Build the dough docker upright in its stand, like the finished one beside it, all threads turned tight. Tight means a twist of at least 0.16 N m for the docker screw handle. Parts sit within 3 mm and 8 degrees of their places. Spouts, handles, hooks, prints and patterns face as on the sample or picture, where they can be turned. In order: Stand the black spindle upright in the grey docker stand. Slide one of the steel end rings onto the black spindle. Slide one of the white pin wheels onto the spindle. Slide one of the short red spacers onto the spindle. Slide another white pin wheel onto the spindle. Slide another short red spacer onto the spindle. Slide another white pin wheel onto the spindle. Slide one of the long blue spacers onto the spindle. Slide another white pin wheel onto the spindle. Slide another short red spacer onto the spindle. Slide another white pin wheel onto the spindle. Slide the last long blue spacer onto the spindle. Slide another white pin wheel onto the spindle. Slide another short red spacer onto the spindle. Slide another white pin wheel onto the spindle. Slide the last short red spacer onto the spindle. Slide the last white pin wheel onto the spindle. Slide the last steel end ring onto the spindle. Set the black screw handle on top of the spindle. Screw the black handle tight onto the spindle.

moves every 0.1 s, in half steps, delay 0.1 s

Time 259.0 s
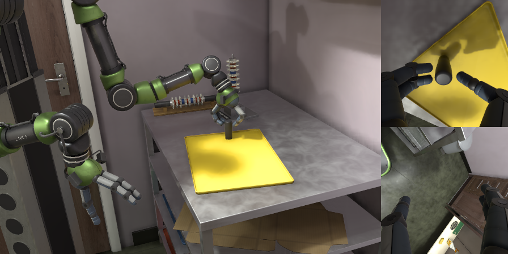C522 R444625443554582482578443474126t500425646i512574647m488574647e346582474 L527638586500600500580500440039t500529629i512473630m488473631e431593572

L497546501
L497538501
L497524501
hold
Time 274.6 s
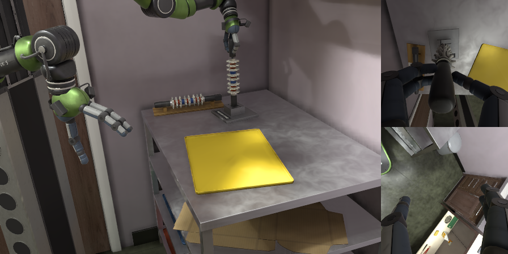C522 R444581443554582482578443475126t500425646i512574647m488574647e346539474 L539581649500600500525500403022t500520628i512480630m488480630e468522611

L496496498500356500500t500507500i500493500m500494500
L496496498499346497500
L499496497499342497500t500505500m500496500
L499498497499342497500t500499501i500502501m500502501
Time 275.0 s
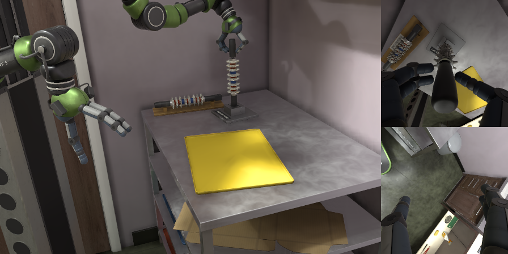C522 R444581443554582482578443475126t500425646i512574647m488574647e346539474 L538581649499600501585501448035t500526629i512474630m488475630e459531604

L500496496501342498500
L501496498502368496500t500493501i500508501m500508501
Lt500493500i500506500m500505500
L501496498502488496500t500497499i500502499m500502499
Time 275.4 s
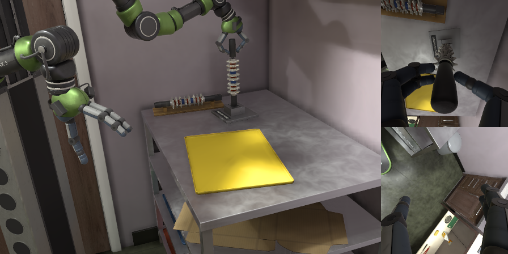C522 R444581443554582482578443475126t500425646i512574647m488574647e346539474 L538581649499600499597501526028t500523630i512478631m488478631e453538596

L497498496501562498500t500495497i500504498m500505498
L496498498500614500500t500493496i500506497m500506497
L496498498498644499500i500506498
L498496499499654497500
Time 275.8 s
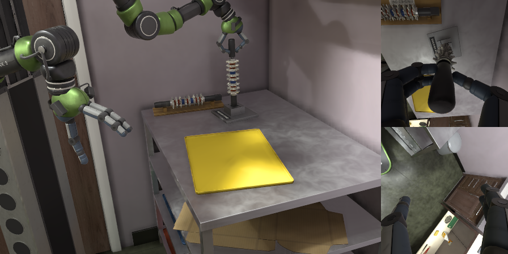C522 R444581443554582482578443475126t500425646i512574647m488574647e346539474 L538581649498600500600502496020t500519628i512481630m488482630e453538596

L499496497497658496500t500495498m500504499
L499494497497660496500
L499494497496660498500
L500494496496632498500t500497499i500502499m500502499
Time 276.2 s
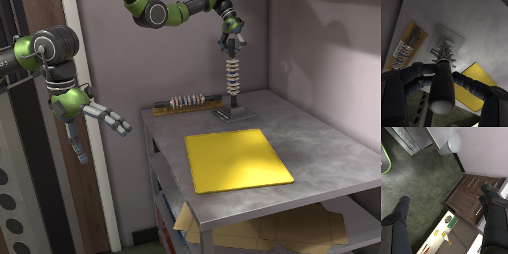C522 R444581443554582482578443475126t500425646i512574647m488574647e346539474 L538581649499600501552501415020t500519628i512481630m488482630e463527608

L500494496496584498500t500500499i500501500m500500499
L498496495498512499500t500501500i500499500m500499500
L496496498500440500500t500503500i500497500m500497500
L496496498500386500500t500503500i500496500m500496500
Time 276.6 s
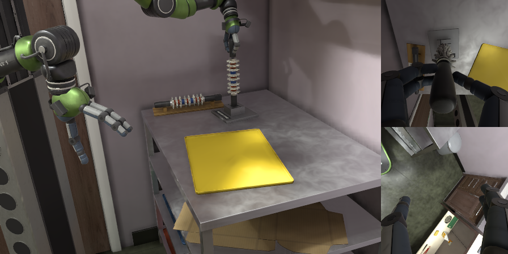C522 R444581443554582482578443475126t500425646i512574647m488574647e346539474 L539581649500600500531500405023t500521628i512480630m488481630e467523610

L496496498500356500500t500506500i500493500m500493500
L497496496499344497500t500506500
L499496497499342497500t500505501
L499498497499342497500t500499501i500502500m500501500
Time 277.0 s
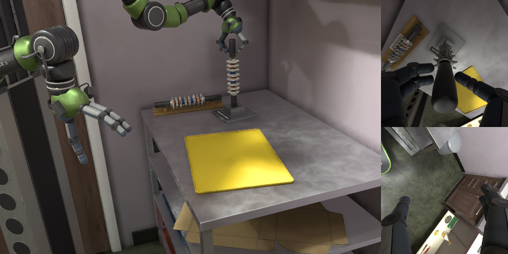C522 R444581443554582482578443475126t500425646i512574647m488574647e346539474 L538581649499600500585501448035t500526628i512474630m488475630e459531604

L501496498501342498500
L501496498502368496500t500493501i500508501m500508501
Lt500493501i500505501m500505501
L499496497502488496500t500497499i500502500m500502500
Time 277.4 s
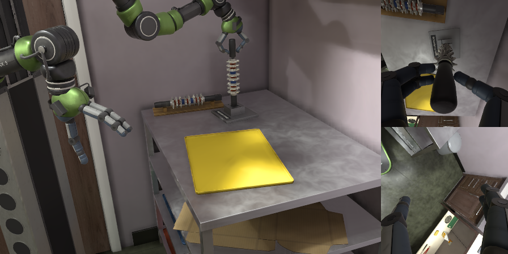C522 R444581443554582482578443475126t500425646i512574647m488574647e346539474 L539581649499600499595501530025t500522630i512479631m488479631e453539595

L497498496501562498500t500497500i500503500m500503500
L496500498500614500500t500499500i500505500m500505500
L498498499500644500500t500500501
L498496499499654497500t500499499i500501499m500500499
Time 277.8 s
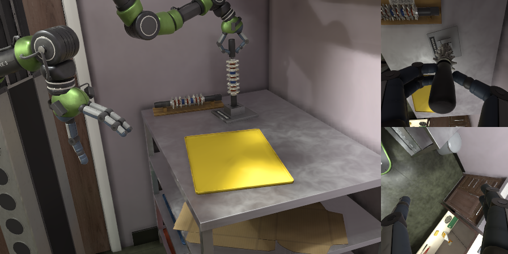C522 R444581443554582482578443475126t500425646i512574647m488574647e346539474 L538581649498600500599502485021t500521630i512482631m488483631e454536599

L499496497499658497500t500495497i500501498m500500499
L499496497497660496500t500492495i500503497m500502498
L501494498496660498500t500492496i500504498m500504498
L499492497496634498500i500505498
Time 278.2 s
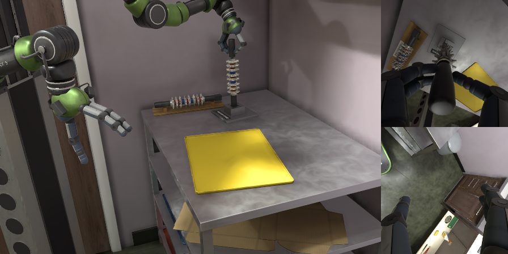C522 R444581443554582482578443475126t500425646i512574647m488574647e346539474 L538582649499600501561502421020t500519629i512482630m488482630e460530606

L498492495496586498500
hold
hold
hold
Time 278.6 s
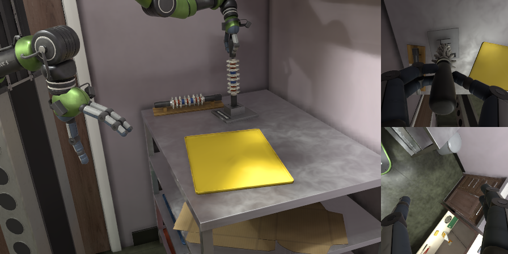C522 R444581443554582482578443475126t500425646i512574647m488574647e346539474 L539581649500600500518500402020t500519629i512482630m488482630e468521611

hold
hold
Lt500495498i500504499m500504499
Lt500498500i500501500m500501500
Lt500501500i500499500m500499500
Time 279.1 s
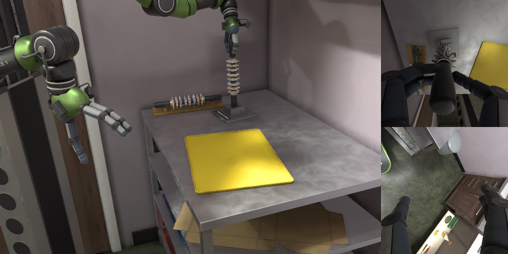C522 R444581443554582482578443475126t500425646i512574647m488574647e346539474 L539581649500600500517500401020t500519629i512482630m488482630e469521611

Lt500502500i500498500m500498500
Lt500503499i500497499m500496499
Lt500503499i500497499
hold
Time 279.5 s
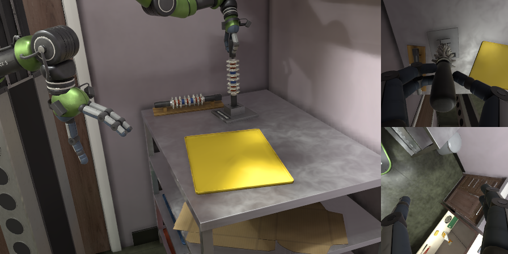C522 R444581443554582482578443475126t500425646i512574647m488574647e346539474 L539581649500600500517500401026t500522629i512479630m488479630e469520611

Lt500502500i500498500m500498500
L498498499500492500500t500505501i500495501m500495501
L498498499500452500500
L498500499500404500500
L496498498500366500500i500498500
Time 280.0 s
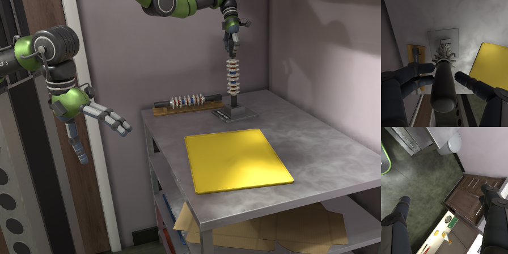C522 R444581443554582482578443475126t500425646i512574647m488574647e346539474 L539581649500600500529500404036t500527630i512474631m488474631e466524610

L496498498501348498500t500501500
L497496496501342498500
L497496496499340497500t500497500i500504500m500503500
L500496496499340497500t500497499i500502499m500502499
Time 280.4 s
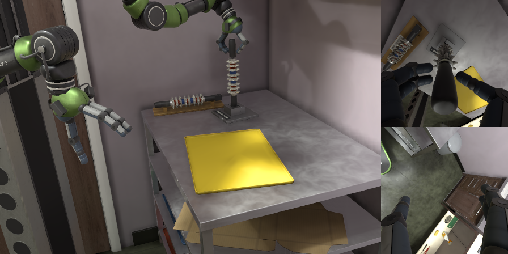C522 R444581443554582482578443475126t500425646i512574647m488574647e346539474 L538581649498600501585502447038t500528630i512473631m488473631e458533603

L502496496500348496500t500497500i500503500m500503500
L501496498503392495500t500490500i500510500m500510500
L501496498502448496500t500499500i500501500m500501500
L499496497501526498500t500496498i500503499m500503499
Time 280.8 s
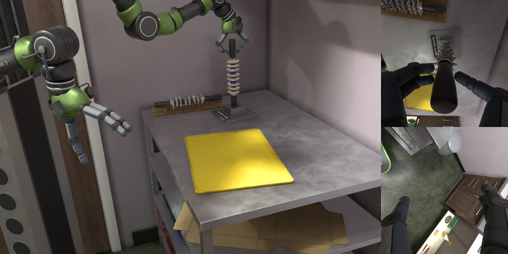C522 R444581443554582482578443475126t500425646i512574647m488574647e346539474 L539581649499600499597501526030t500524629i512477631m488477631e453539595

L497498496500590500500t500501500i500505500m500505500
L496498498500632500500i500505500m500505500
L498496499501652498500t500501501
L498496499499658497500i500500499m500499500
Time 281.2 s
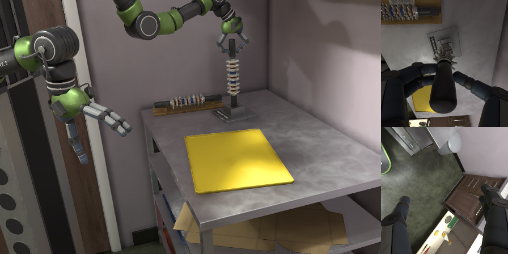C522 R444581443554582482578443475126t500425646i512574647m488574647e346539474 L538581649499600500600501496023t500522629i512482631m488482630e454537597

L501496498497660496500t500496498i500501499m500501499
L499494497496660498500t500493496i500503498m500503498
L500494496496650498500t500494497
L498492495496608498500t500499500i500501500m500501500
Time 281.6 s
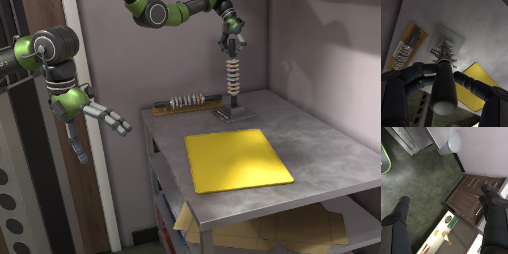C522 R444581443554582482578443475126t500425646i512574647m488574647e346539474 L538582649499600501552501414021t500521629i512482630m488483630e465525609

L498492495496552498500t500503501i500499500m500499500
L497494496498474499500t500504501i500497500m500497500
L498496499500410500500t500505500i500496500m500496500
L496498498500368500500t500505500i500495500m500495500
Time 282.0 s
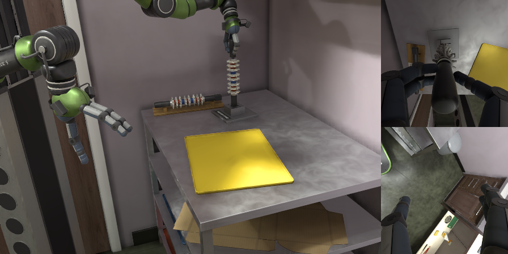C522 R444581443554582482578443475126t500425646i512574647m488574647e346539474 L539581649500600500531500405025t500524629i512481630m488481630e466524610

L496498498501348498500t500504500i500493500m500492500
L497496496501342498500i500494500
L499496497499342497500t500499500i500500501m500499500
L499496497499342497500t500497499i500504500m500504500
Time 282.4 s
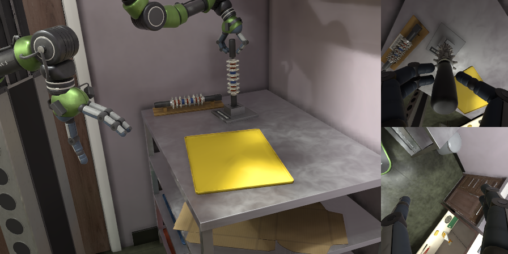C522 R444581443554582482578443475126t500425646i512574647m488574647e346539474 L538581649498600501585502448036t500528630i512475630m488475630e458533603

L501496498502350496500t500497500i500503500m500503500
L501496498502392496500t500489500i500510500m500510500
L502496496502450496500t500489500i500505500m500505500
L499496497501526498500t500495500i500505500m500505500
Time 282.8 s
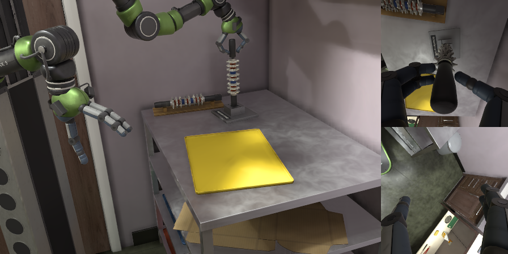C522 R444581443554582482578443475126t500425646i512574647m488574647e346539474 L539581649499600500595501530024t500522630i512480631m488480630e453539594

L496498498500590500500i500501499m500500499
L496498498500632500500t500498498i500503498m500503499
L498498499499652497500t500494496i500505497m500504498
L499498497499658497500t500493496i500506497m500505498
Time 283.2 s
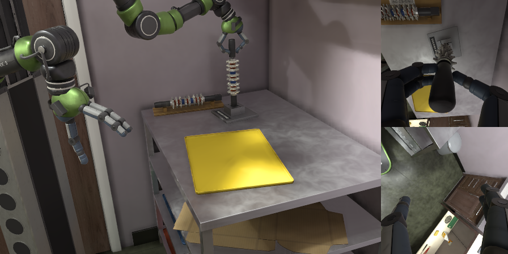C522 R444581443554582482578443475126t500425646i512574647m488574647e346539474 L538581649498600500599502485021t500520629i512482631m488481630e455536600

L499496497497660496500
L499496497496660498500i500505498m500505498
L499494497496650498500t500495498i500504499m500504499
L497494496496608498500t500498500i500501500m500501500
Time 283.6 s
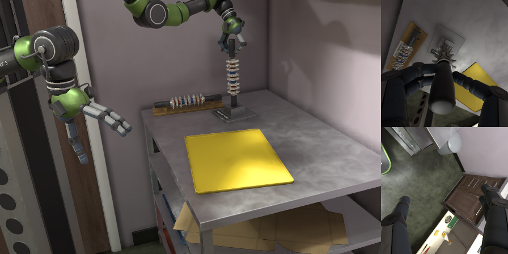C522 R444581443554582482578443475126t500425646i512574647m488574647e346539474 L538581649499600501552502415020t500519629i512482630m488481630e465525609

L498494495496552498500t500501500i500499500m500499500
L497496496498474499500t500502500i500498500m500498500
L498496499500410500500t500503500i500497500m500496500
L496498498500368500500t500504500i500496500m500495500
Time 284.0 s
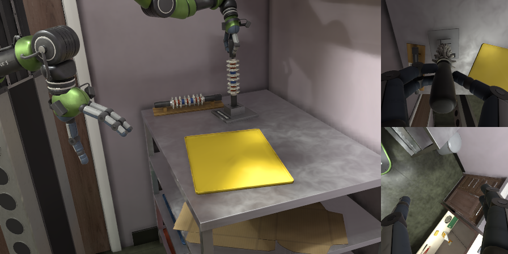C522 R444581443554582482578443475126t500425646i512574647m488574647e346539474 L539581649500600500525500403023t500521629i512481631m488480630e467522611

L497498496501350498500t500507500i500493500m500493500
L497496496499344497500m500495500
L499496497499342497500t500500499i500499500m500501500
L499496497499340497500t500498500i500502500
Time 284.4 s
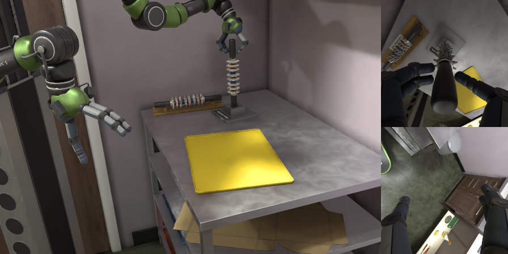C522 R444581443554582482578443475126t500425646i512574647m488574647e346539474 L538581649498600500590502457036t500527629i512474631m488474630e456535601

L501496498502350496500t500496500i500504500m500504500
L501496498502392496500t500489500i500511500m500511500
L502496496502450496500t500499500i500501500m500501500
L499496497501526498500t500496498i500503499m500503499
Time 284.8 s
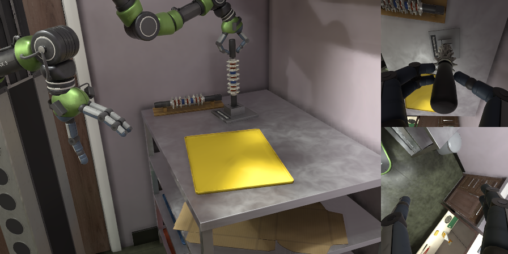C522 R444581443554582482578443475126t500425646i512574647m488574647e346539474 L539581649499600500595501530023t500521629i512480631m488480631e453539594

L496498498500590500500t500496497i500502498m500503498
L496498498500632500500t500493497i500506498m500506498
L498496499499650497500
L499496497499658497500
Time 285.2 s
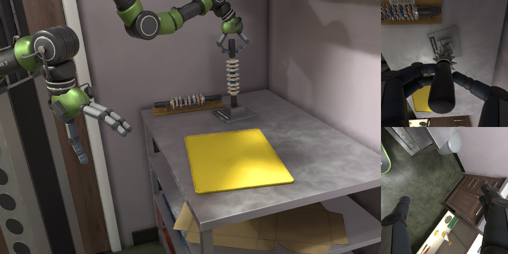C522 R444581443554582482578443475126t500425646i512574647m488574647e346539474 L538581649498600500600502496021t500519628i512481630m488481630e454537598

L499496497497660496500
L499496497497660496500t500494498
L499496497496652498500t500496499i500503499m500504499
L498496495496608498500t500499500i500501500m500501500
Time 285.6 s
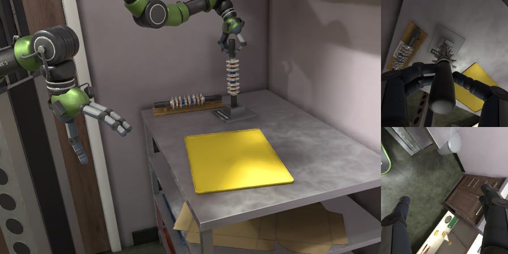C522 R444581443554582482578443475126t500425646i512574647m488574647e346539474 L538581649499600501561502421020t500519628i512482630m488482630e462528607

L498496495496552498500t500501500i500499500m500499500
L497496496498474499500t500502500i500498500m500498500
L498496499500410500500t500503500i500497500m500496500
L496498498500368500500t500504500i500496500m500495500
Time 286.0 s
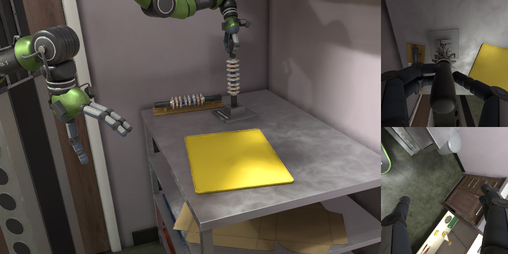C522 R444581443554582482578443475126t500425646i512574647m488574647e346539474 L539581649500600500525500403023t500521629i512481630m488481630e467522611

L496496498500348500500t500507500i500493500m500493500
L497496496499342497500
L499496497499342497500t500500501i500499500m500501500
L500496496500342496500i500502500
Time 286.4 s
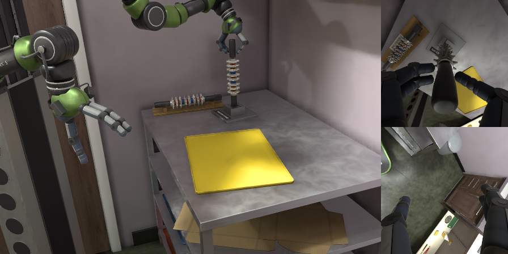C522 R444581443554582482578443475126t500425646i512574647m488574647e346539474 L538581649498600500591502458036t500527629i512474630m488474630e456535601

L501496498502350496500i500504500
L501496498502392496500t500490500i500511500m500510500
L501496498502450496500t500498499i500501500m500501500
L499496497501526498500t500495498i500502499m500503499
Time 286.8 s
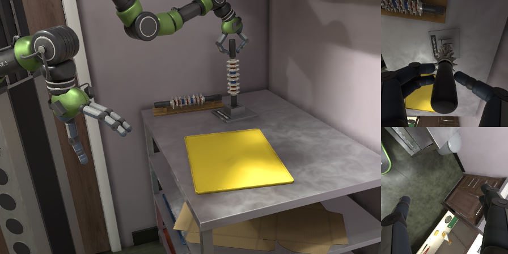C522 R444581443554582482578443475126t500425646i512574647m488574647e346539474 L538581649499600500597501526028t500523630i512478630m488478630e453539595

L497498496500590500500t500494496i500503498m500504498
L496498498500632500500t500492497i500505498m500506498
L498496499499652497500
L498496499499658497500t500495498i500505499
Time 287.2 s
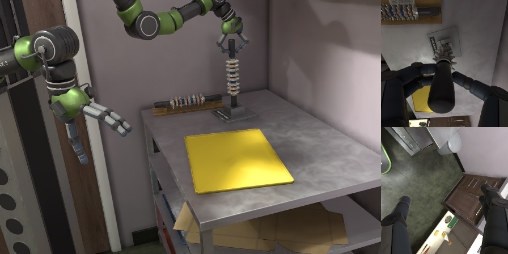C522 R444581443554582482578443475126t500425646i512574647m488574647e346539474 L538582649498600500599502485020t500519628i512481630m488481630e455536600

L499496497497660496500
L499496497496660498500
L498496495496652498500
L498496495496610498500
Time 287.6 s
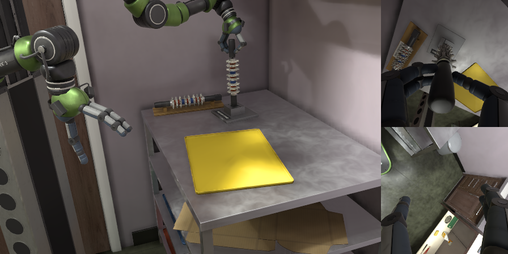C522 R444581443554582482578443475126t500425646i512574647m488574647e346539474 L538582649499600501561502421020t500519628i512481630m488481630e462528607

L498496495496562498500
hold
hold
L496496498
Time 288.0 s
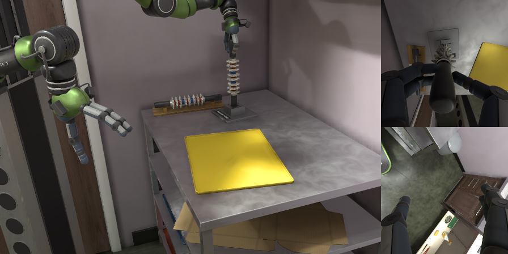C522 R444581443554582482578443475126t500425646i512574647m488574647e346539474 L539581649500600500517500402020t500519628i512481630m488481630e468521611

hold
Lt500497499i500502499m500502499
Lt500500499i500501500m500501500
Lt500502500i500498500m500498500
Lt500503500i500497500m500497500
Li500497500m500496500
Lt500502500
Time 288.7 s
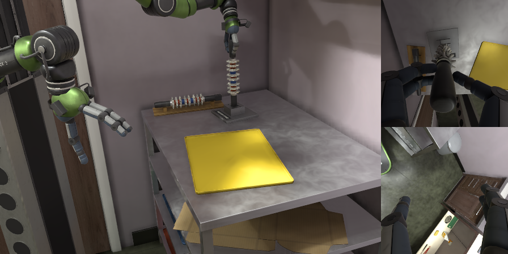C522 R444581443554582482578443475126t500425646i512574647m488574647e346539474 L539581649500600500517500401025t500522629i512479630m488480630e468521611

Li500498500
Lt500502500
L498498499500474500500t500505500i500495500m500495500
L498498499502428501500
L498498499502382501500
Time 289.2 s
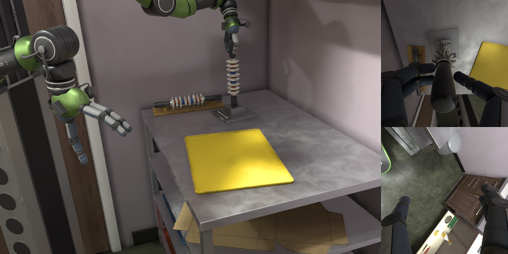C522 R444581443554582482578443475126t500425646i512574647m488574647e346539474 L539581649500600500520500402030t500524629i512477630m488477630e468521611

L496496498500356500500
L497496496499344497500
L497496496499340497500
L498496495499340497500i500501500
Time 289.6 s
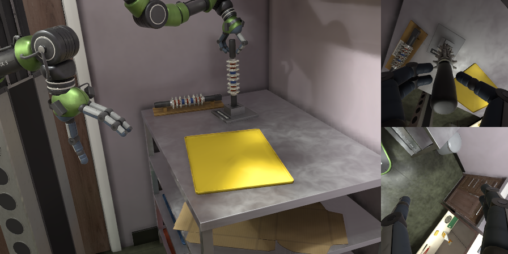C522 R444581443554582482578443475126t500425646i512574647m488574647e346539474 L538582649499600501585502447038t500528629i512473631m488473630e457534602

L500496496500340496500t500497499i500502499m500502499
L501496498502368496500t500493500i500507500m500507500
L503496499503418495500t500489500i500512500m500511500
L501496498502488496500t500489501i500511501m500511501
